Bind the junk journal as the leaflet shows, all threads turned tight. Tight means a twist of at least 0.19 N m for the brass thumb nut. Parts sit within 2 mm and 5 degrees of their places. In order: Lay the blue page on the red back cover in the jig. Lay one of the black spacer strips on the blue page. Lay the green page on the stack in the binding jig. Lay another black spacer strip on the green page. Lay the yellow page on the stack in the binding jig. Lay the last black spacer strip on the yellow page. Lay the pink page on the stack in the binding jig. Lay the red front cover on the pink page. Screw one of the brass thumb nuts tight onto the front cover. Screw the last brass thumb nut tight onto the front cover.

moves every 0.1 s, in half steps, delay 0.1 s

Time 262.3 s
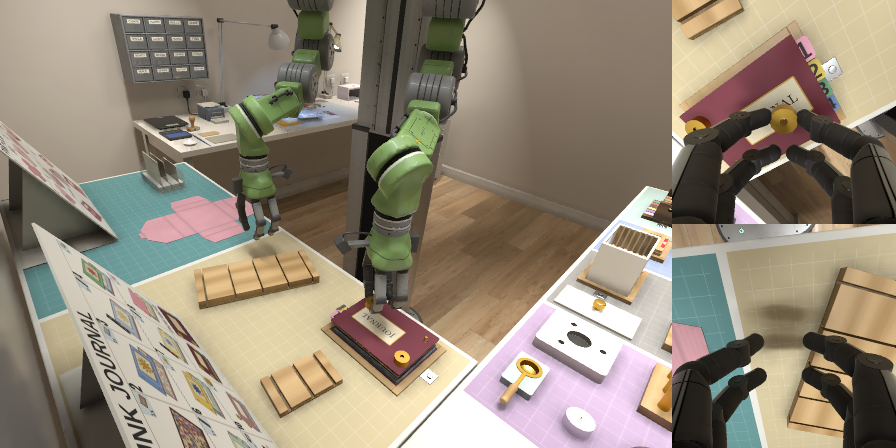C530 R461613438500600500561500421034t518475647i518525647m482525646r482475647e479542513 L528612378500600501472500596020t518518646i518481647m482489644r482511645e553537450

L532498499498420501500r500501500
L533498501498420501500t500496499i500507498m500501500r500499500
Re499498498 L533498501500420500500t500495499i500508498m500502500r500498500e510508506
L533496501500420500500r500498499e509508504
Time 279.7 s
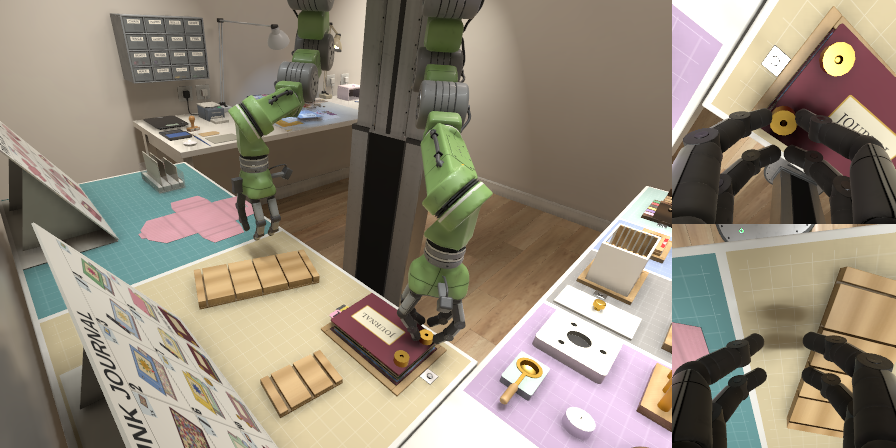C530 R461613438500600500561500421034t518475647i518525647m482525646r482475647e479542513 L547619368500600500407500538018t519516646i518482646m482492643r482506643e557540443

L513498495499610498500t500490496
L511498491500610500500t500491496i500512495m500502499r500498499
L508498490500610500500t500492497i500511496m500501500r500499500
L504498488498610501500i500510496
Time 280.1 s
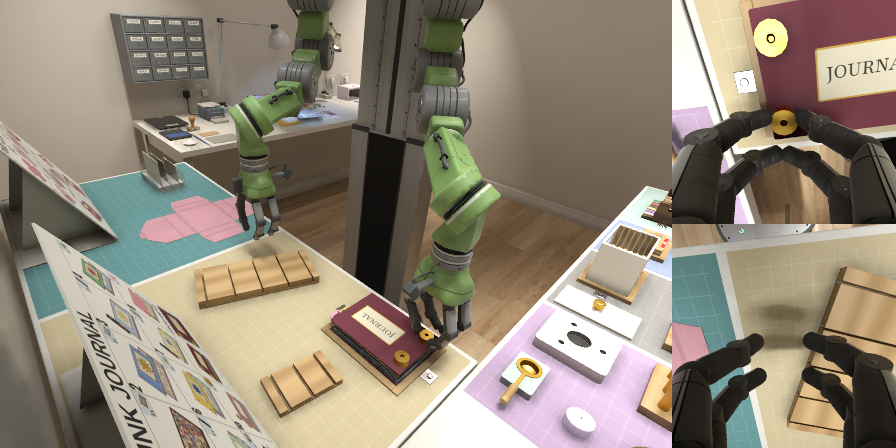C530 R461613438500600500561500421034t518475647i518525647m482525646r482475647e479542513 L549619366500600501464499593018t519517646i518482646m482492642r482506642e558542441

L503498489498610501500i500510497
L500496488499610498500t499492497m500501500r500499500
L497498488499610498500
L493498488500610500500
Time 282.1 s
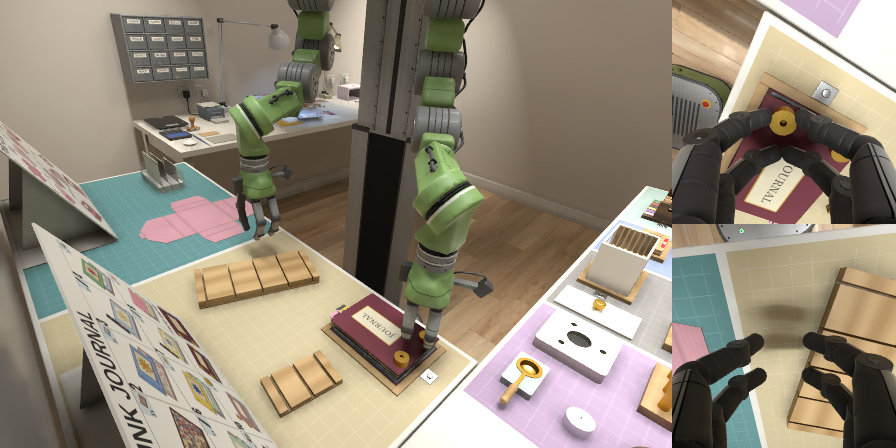C530 R461612438500600500561500421034t518475647i518525647m482525646r482475647e479542513 L542619366500600500450500413019t519516646i518482646m482491644r482506642e556553442

Li501511496m500501499
Lt500492497i501512496m500502499r500498499
Lt500494498i501510497
L499498503500504500500t500498499i500503499m500501500r500499500
L499498503500506500500t500501500i500499500m500499500r500501500
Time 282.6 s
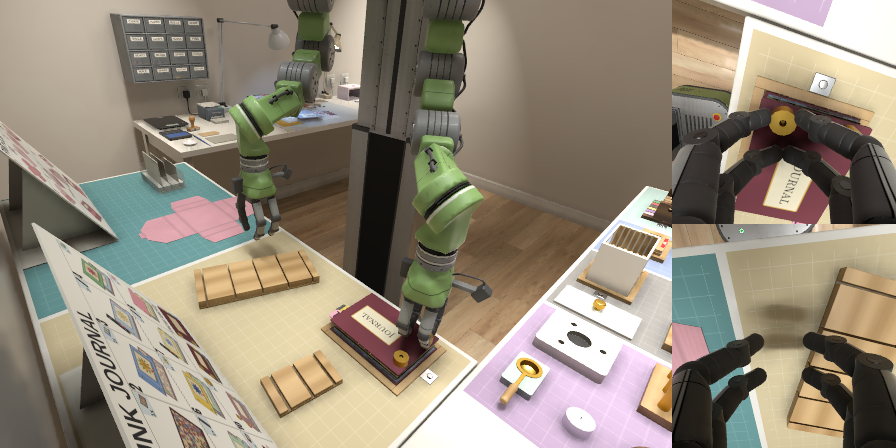C530 R461613438500600500561500421034t518475647i518525647m482525646r482475647e479542513 L542619366500600500447500415019t519516646i518481646m482492643r482506642e556554442

L499498503500500500500t500502500i500499500m500498500r500502500
L499498503500488500500t500502500i500499500m500497500r500503500
L498498497500448500500t500502500i500498500m500497500r500503500
L497498490500406500500t500505500i500495500m500492501r500509501
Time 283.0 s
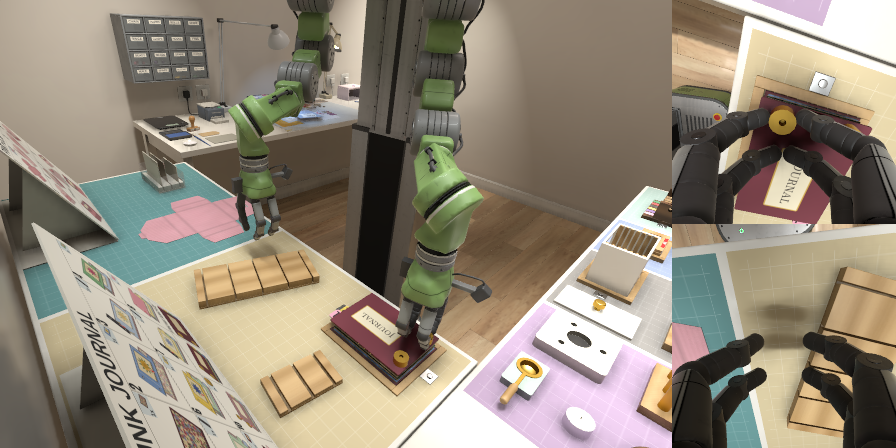C530 R461613438500600500561500421034t518475647i518525647m482525646r482475647e479542513 L542619366500600500452500412023t519518646i518479646m482490643r482508643e556553441

L499498487500386500500t500505500i500495500m500490502r500513502
L502498487500382500500t500504500i500498500m500490503r500512503
L504498488499382498500t500502501m500492503r500509503
L507498489499382498500
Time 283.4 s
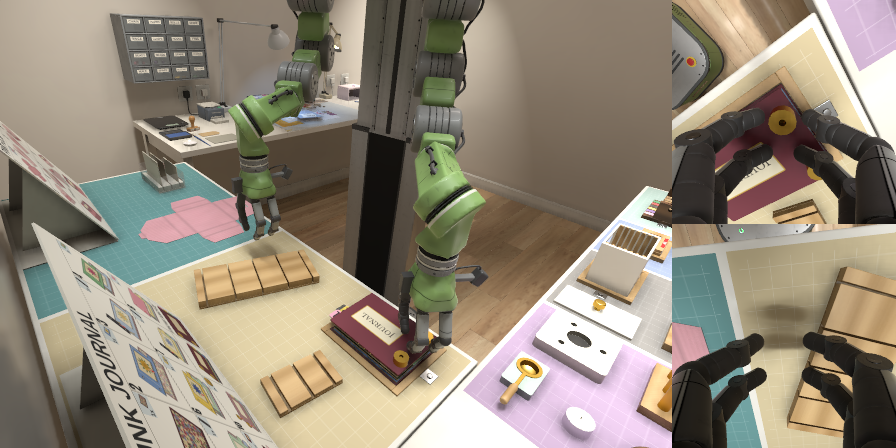C530 R461613438500600500561500421034t518475647i518525647m482525646r482475647e479542513 L542619363500600500533500405033t519524646i518475646m482479645r482521645e555550438

L511498491500382500500t500501500m500497501r500503501
L513496495498380501500
L515498498500380500500
L515498502500382500500
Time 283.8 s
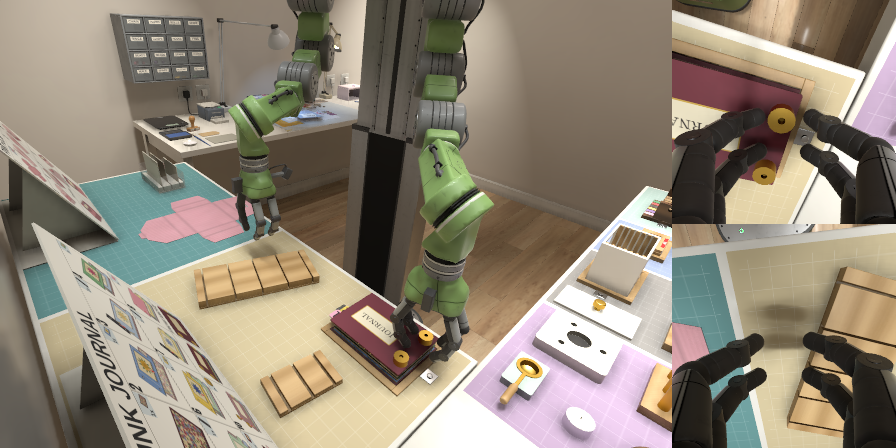C530 R461613438500600500561500421034t518475647i518525647m482525646r482475647e479542513 L544619360500600500594500465033t519525646i518475646m482476647r482524646e556547436

L516496504500382500500
L514498508500382500500
L513498511500382500500
L511498514500382500500
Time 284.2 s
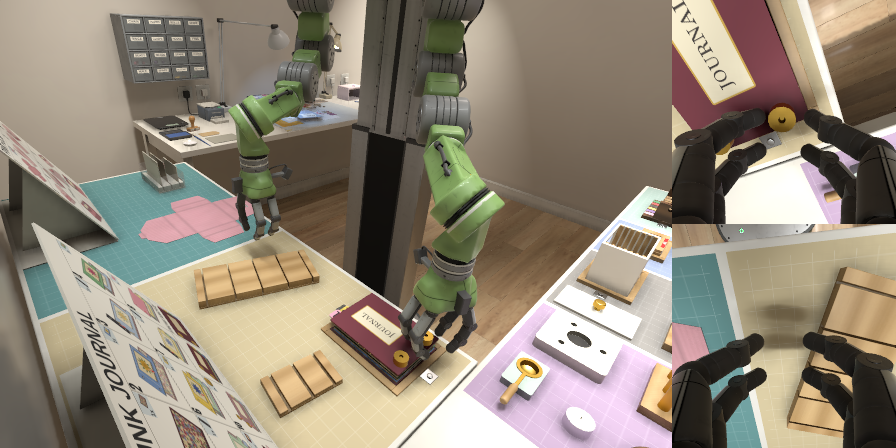C530 R461613438500600500561500421034t518475647i518525647m482525646r482475647e479542513 L548619361500600500587500550034t519525646i518475646m482476647r482525646e557545437

L508498514500382500500
L505498516500382500500
L501498518500382500500
L500498519500382500500
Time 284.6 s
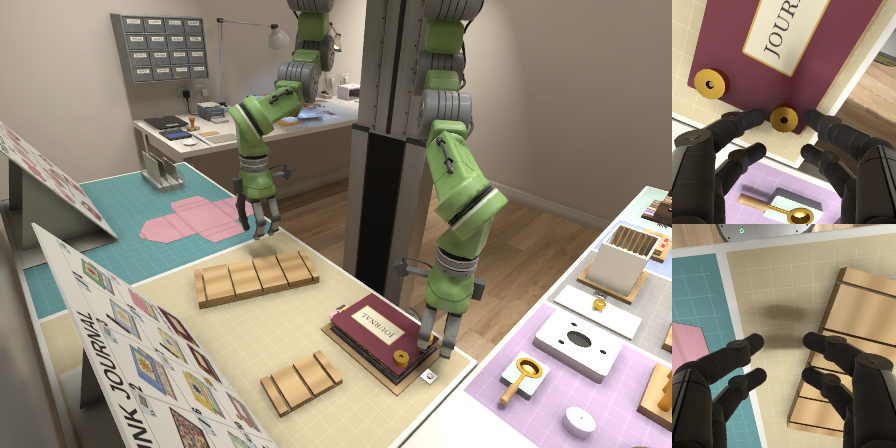C530 R461613438500600500561500421034t518475647i518525647m482525646r482475647e479542513 L549619364500600500517500599034t519525646i518475646m482476647r482525646e558542440

L497498518500382500500
L491498517500382500500
L489498513500382500500
L488498512500382500500
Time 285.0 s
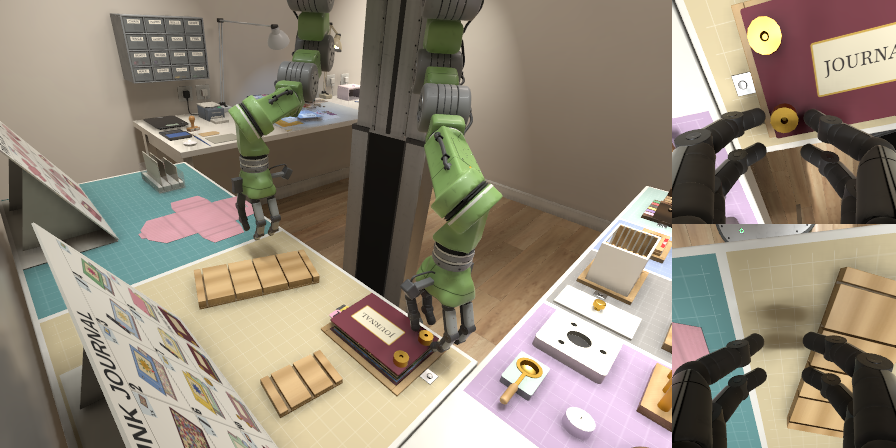C530 R461613438500600500561500421034t518475647i518525647m482525646r482475647e479542513 L548619367500600500435500576034t519525646i518475646m482476647r482525646e557540442

L486498508500382500500
L482498506500382500500t500498500i500502500m500503500r500497500
L483498503500382500500t500496500i500504500m500505500r500495500
L486498499500390500500t500496500i500504500m500505500
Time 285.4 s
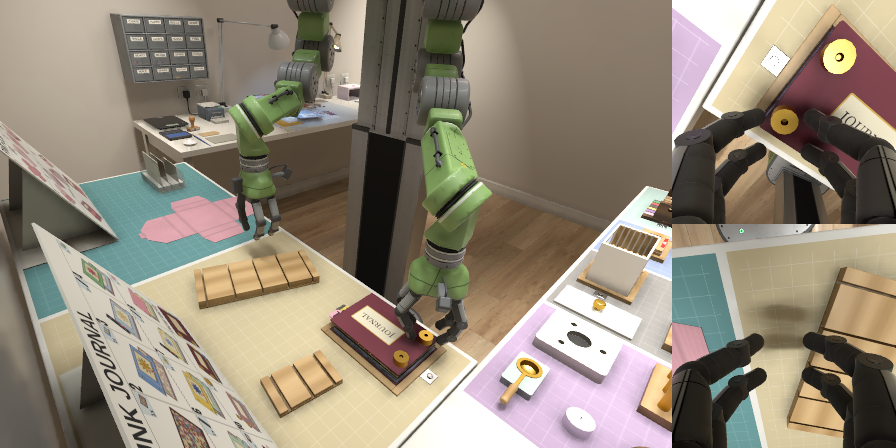C530 R461613438500600500561500421034t518475647i518525647m482525646r482475647e479542513 L545619368500600500400500498031t519524646i518476646m482477647r482523646e556536442

L493498500500428500500t500496500i500504500m500505500r500495500
L497496499498468501500t500496500i500504500m500505500r500495500
L499498503500494500500t500496500i500504500
L502498503500512500500t500499500i500502499m500503499r500498499
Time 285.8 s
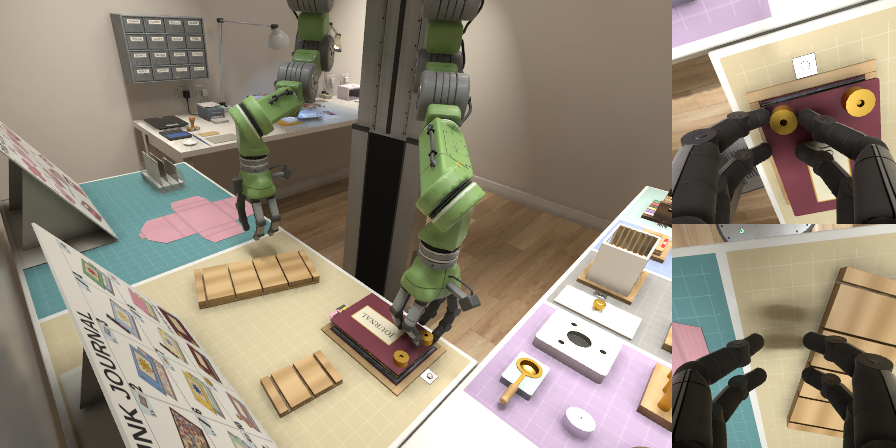C530 R461613438500600500561500421034t518475647i518525647m482525646r482475647e479542513 L544619368500600500411500455022t519519646i518481646m482483647r482517647e556535441

L506498506500554500500t500495498i500509497m500508497r500492497
L511498507500596500500t500491496i500515494m500514494r500486494
L514498503500614500500t500489496i500517494m500515494r500485494
L514498501500618500500t499488495i500518493m500511495r500489495
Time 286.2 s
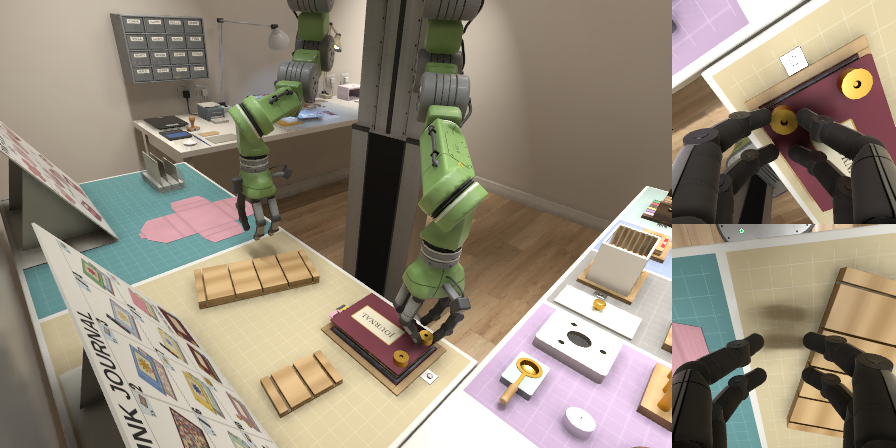C530 R461613438500600500561500421034t518475647i518525647m482525646r482475647e479542513 L545619368500600500400500502019t519517646i518482646m482493643r482507643e557537442

L515498498500618500500t499486495i500519492m500509496r500491496
L514498496498620501500t499487495i500519493r500492497
L512498493498620501500i500518494m500508497
L511498491500618500500t500488496i500517494m500507497r500493497
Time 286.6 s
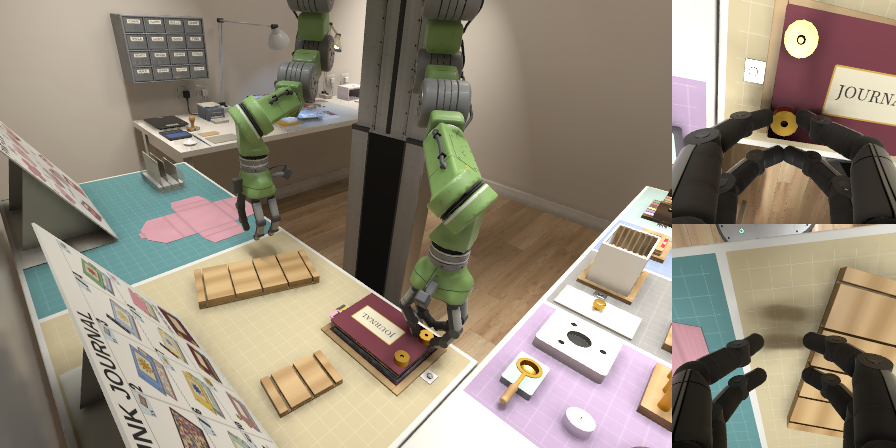C530 R461613438500600500561500421034t518475647i518525647m482525646r482475647e479542513 L548620367499600500438500579018t518517646i518483646m482494642r482506642e558539441

L507498489499618498500t500489497i500515495m500506498r500494498
L504498488499618498500t500490496i500514495m500504498r500496498
L502498487500618500500t500492497i500511496m500502499r500498499
L499498487500618500500t500494497i500509497m500500501r500500501
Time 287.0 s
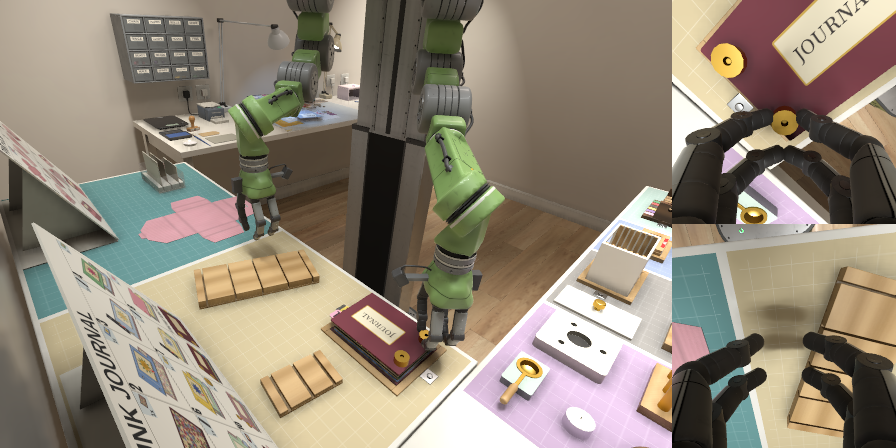C530 R461613438500600500561500421034t518475647i518525647m482525646r482475647e479542513 L549620364500600500521500598018t519517646i518483646m482494643r482506643e558541439

L495498487500620500500t499495498i500508498m500499501r500502501
L489498490499620498500i500507498m500498501
L489498493497618499500t499495499
L487498494498618501500r500501500
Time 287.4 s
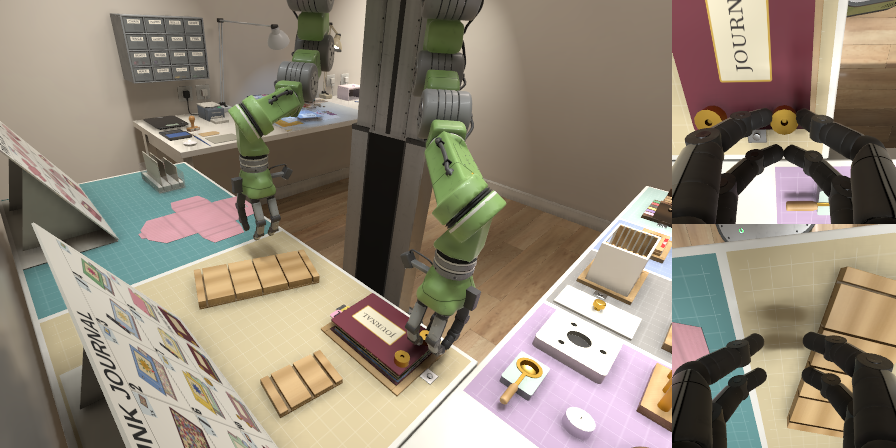C530 R461613438500600500561500421034t518475647i518525647m482525646r482475647e479542513 L547620361500600500589500546019t519517646i518482647m482492644r482508644e557543437

L486498497500620500500
L486498499500618500500
L485500502500618500500t500497499i500506498m500499500r500502501
L485498506498618501500i500506498m500498501
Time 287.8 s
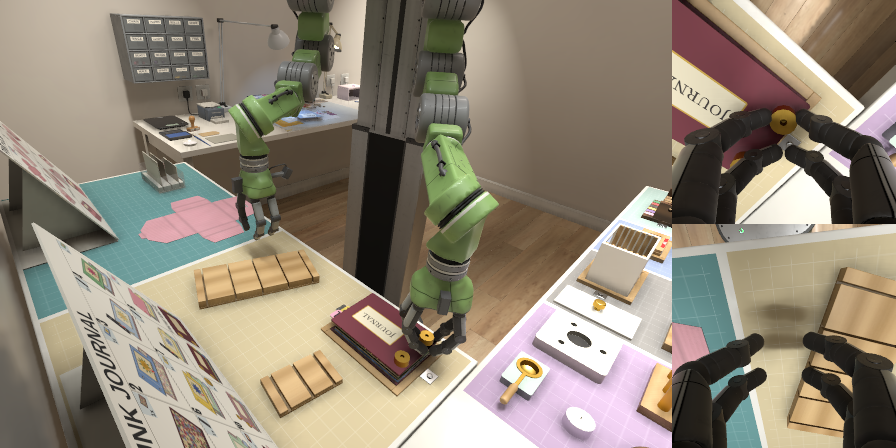C530 R461613438500600500561500421034t518475647i518525647m482525646r482475647e479542513 L545620361500600501592500461019t519517646i518481647m482492644r482509644e556545436

L486498511498620501500t500498499i500505499m500497501r500503501
L489500513497620499500
L492498514497618499500
L496500516500618500500t500496499i500509497m500502499r500498499
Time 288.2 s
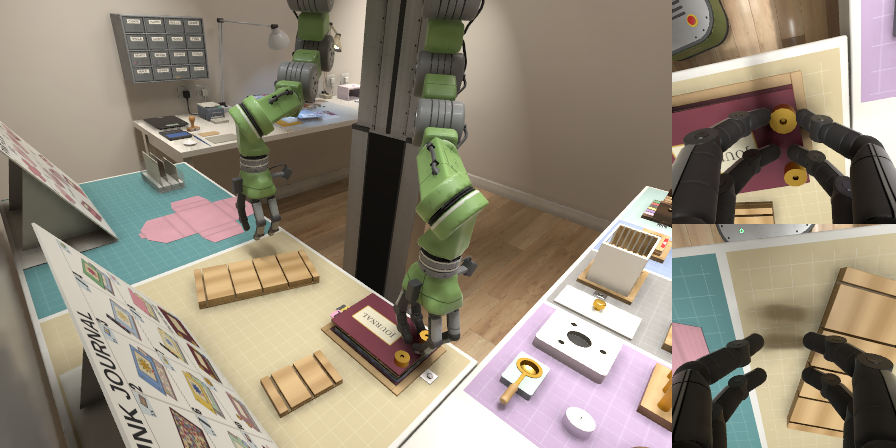C530 R461613438500600500561500421034t518475647i518525647m482525646r482475647e479542513 L542620363500600500529500404020t519517646i518481647m482489645r482512645e555549439

L499500517500620500500t500495498i500511496m500504498r500496498
L502498515500612500500i500512496m500505498r500495498
L502498511500570500500i500511496m500503499r500497499
L500498504500526500500t499495498i500511496
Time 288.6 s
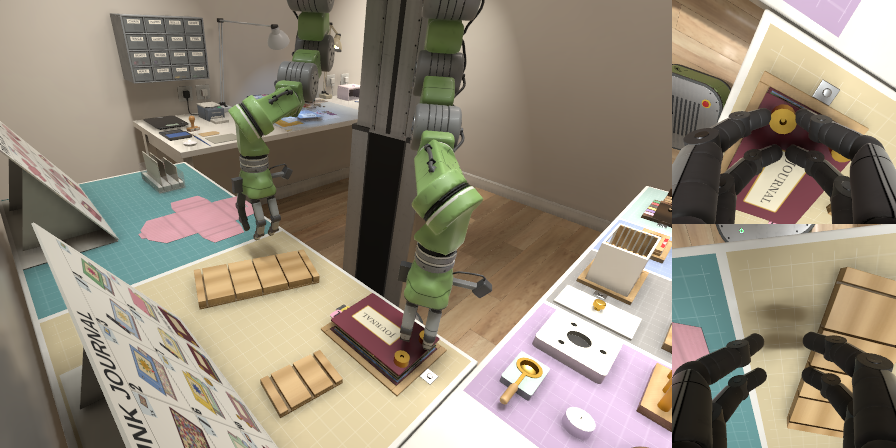C530 R461613438500600500561500421034t518475647i518525647m482525646r482475647e479542513 L542620366500600500450500413019t519517646i518481646m482493644r482508643e556551442

Lt499494498r500499500
hold
Lt500496499i500508498
L499498503498504501500t500499500i500503500
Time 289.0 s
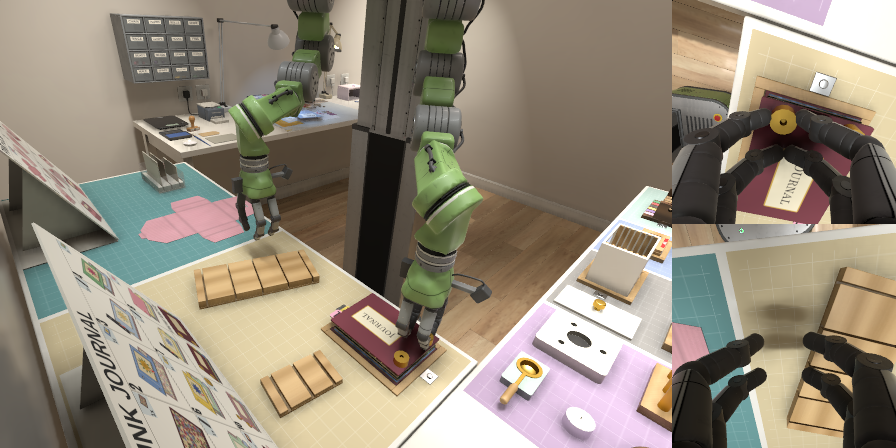C530 R461613438500600500561500421034t518475647i518525647m482525646r482475647e479542513 L542620366500600500446500416019t518517646i518482646m482493644r482508643e556551442

L499498503500506500500t500501500i500499500m500499500r500501500
L499498503500500500500t500501500m500498500r500502500
L498500501500488500500t500502499i500498499m500497500r500503500
L498500497500448500500t500503499m500497500r500503500
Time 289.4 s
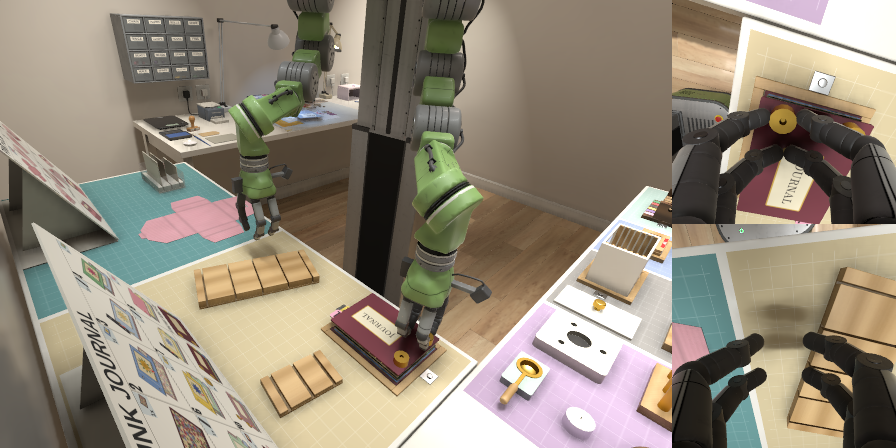C530 R461613438500600500561500421034t518475647i518525647m482525646r482475647e479542513 L542620366500600500446500416023t518518646i518480647m482492644r482509643e556551442

L497498490500408500500t500506500i500494500m500492501r500509501
L499496487500388500500i500494500m500488502r500512502
L502498487500384500500i500497500m500488502r500511502
L504498488500382500500r500508502
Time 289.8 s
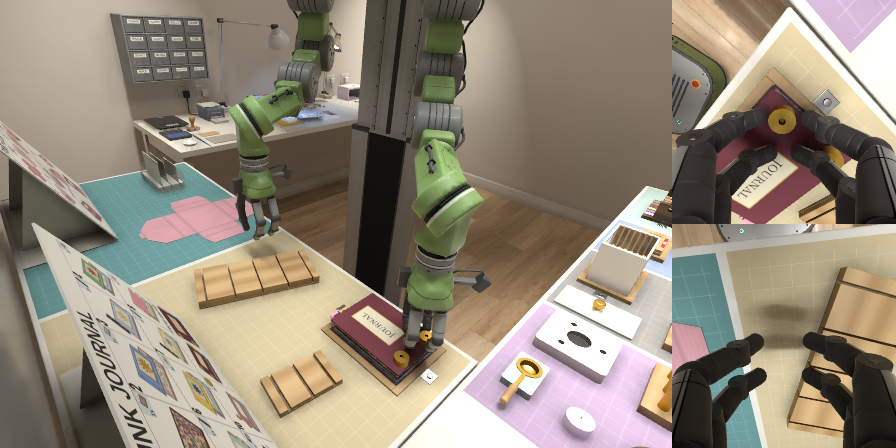C530 R461613438500600500561500421034t518475647i518525647m482525646r482475647e479542513 L542620363500600500510500400033t518524646i518474646m482482645r482519645e555548439

L508498490500384500500m500495501
L512498493500382500500
L513496495500382500500
L512498497500384500500
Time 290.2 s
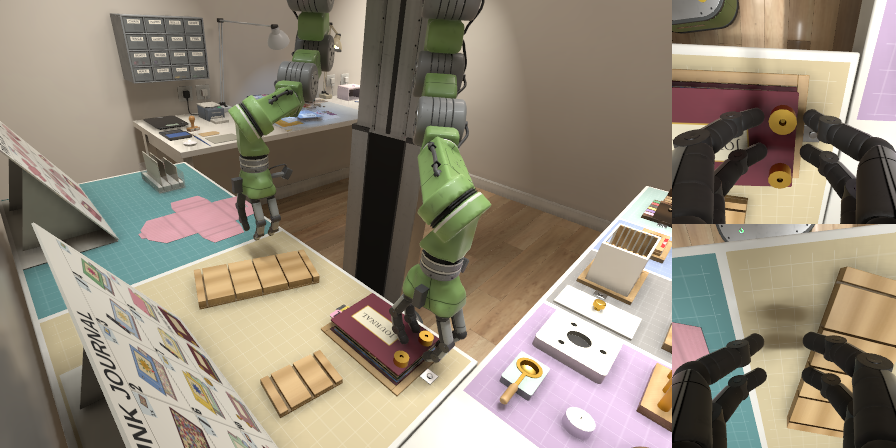C530 R461613438500600500561500421034t518475647i518525647m482525646r482475647e479542513 L544620361500600500583500444034t518524646i518474646m482476646r482524646e556545436

L513498499499384498500r500501500
L516498504500382500500
L516498507500384500500
L513498511500384500500t500501500
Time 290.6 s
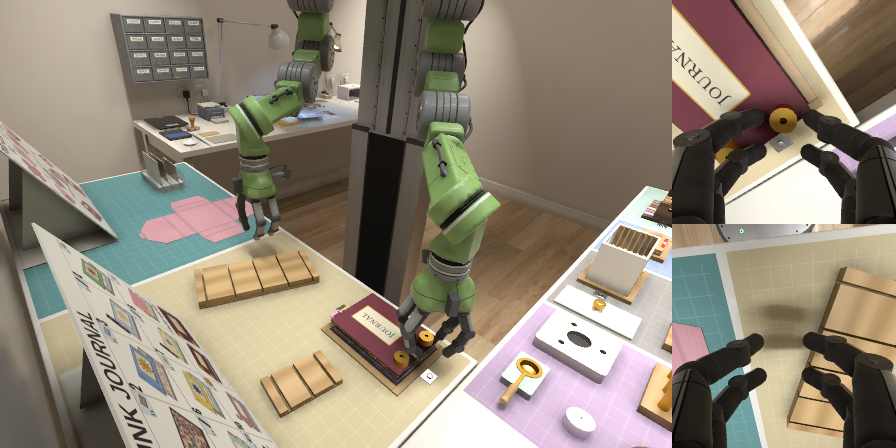C530 R461613438500600500561500421034t518475647i518525647m482525646r482475647e479542513 L547620361500600500596500527034t518524646i518474646m482476646r482525646e557543436

L510496513500382500500
L509498515500384500500
L506498518500384500500
L503498517500384500500
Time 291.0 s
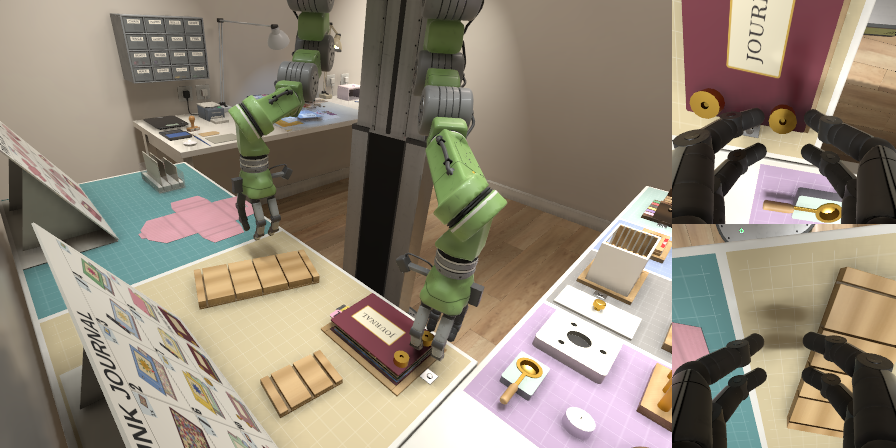C530 R461613438500600500561500421034t518475647i518525647m482525646r482475647e479542513 L549620363500600500542500591035t518525646i518474646m482476646r482525646e558540439

L500498516500382500500
L497498518500382500500
L492498519500384500500
L489498513500384500500e497494507
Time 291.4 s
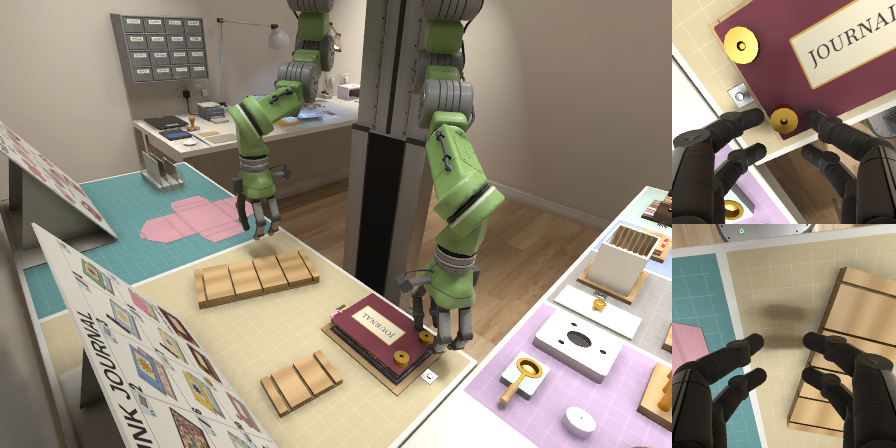C530 R461613438500600500561500421034t518475647i518525647m482525646r482475647e479542513 L549620366500600500458500591035t518525646i518474646m482476646r482525646e558538441

L488498512500382500500e496500505
L486498508500382500500e496502505
L485498506500384500500t500498500i500502500m500502500r500498500e496500500
L484498505500382500500t500492500i500508500m500504500r500496500e495500499
